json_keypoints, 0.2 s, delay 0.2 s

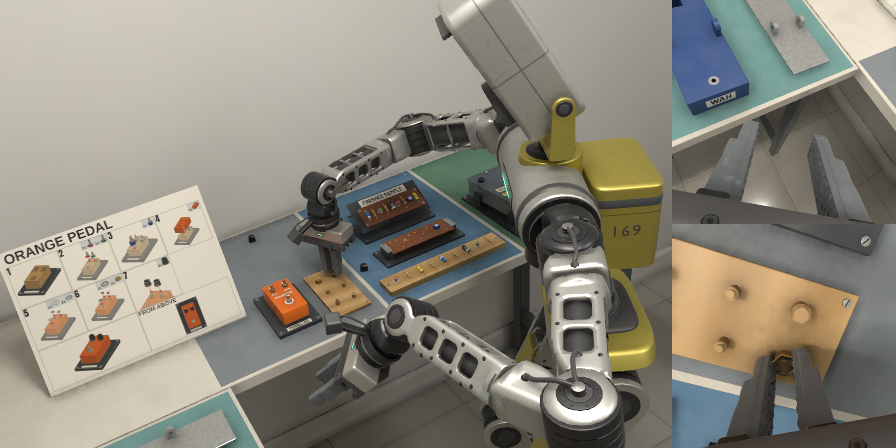R 470 -220 30, 0 0 -100, 87 -49 0, 15. L 438 277 162, 73 -10 -68, -14 -99 0, 39. Base. Camera 255 1098 982, 12 -84 -53, -99 -6 -14
{"right": {"points": [469.8, -220.3, 150.2, 454.4, -211.3, 30.2, 485.1, -228.7, 30.1]}, "left": {"points": [350.2, 289.2, 243.1, 433.8, 247.6, 162.1, 442.0, 306.4, 162.1]}, "base": [0.0, 0.0, 0.000]}

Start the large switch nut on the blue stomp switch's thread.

{"right": {"points": [471.5, -217.2, 164.6, 458.2, -209.6, 44.6, 484.8, -224.2, 44.6]}}
